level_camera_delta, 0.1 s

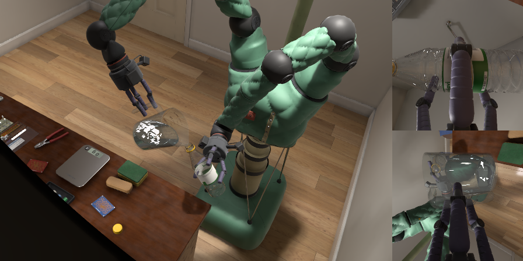R -91 691 746, 51 83 -22, -86 48 -18, 32. L 111 871 643, -27 -8 -96, 7 99 -10, 82. Camera 1034, 6 72 69, 100 -8 0

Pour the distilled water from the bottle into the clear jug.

R504496498501500502468 L500500500500500500491
